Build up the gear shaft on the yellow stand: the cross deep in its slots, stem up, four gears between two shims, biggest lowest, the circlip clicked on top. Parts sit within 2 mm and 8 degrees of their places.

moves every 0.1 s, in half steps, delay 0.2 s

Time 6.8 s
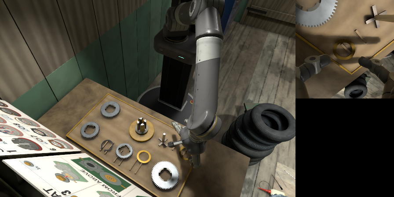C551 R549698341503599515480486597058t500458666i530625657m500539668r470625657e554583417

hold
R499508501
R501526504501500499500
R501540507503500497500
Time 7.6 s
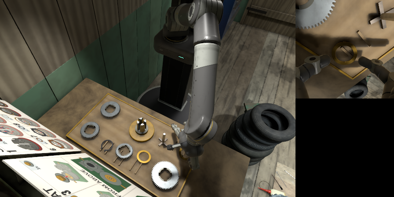C551 R549706341504599516480485597058t500458666i530625657m500539668r470625657e553586415

R500512503
R500514506
R500514506503500500500
hold
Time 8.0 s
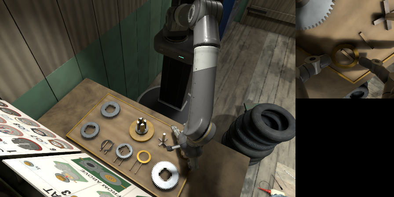C551 R549708342504599515479487597057t500459665i530625657m500539668r470625657e553587415

Rt500498502
hold
Rt500503497m500495492
Rt500505494
R500512506t500505494m500496494
R499508504m500496498
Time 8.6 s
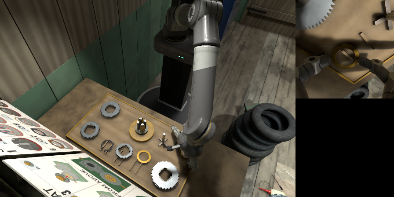C551 R549709342504599514479487597056t500459664i530625657m500538666r470625657e553587415

Rt500502503i500498502m500493499r500498502
Rt500507503i500494505m500485496r500494505
Rt500513501i500493506m500478492r500493506
Ri500492506r500492506
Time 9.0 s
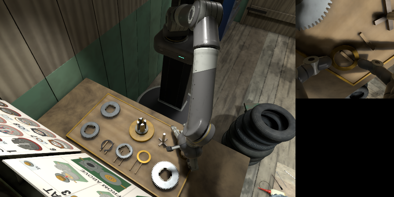C551 R549710342504599515479486597052t500461659i530624657m500536661r470624657e553588414

Rt500515495i500492506m500477490r500492506
Ri500492506r500492506
R499506501i500492505r500492505
R500500500i500492505r500492505
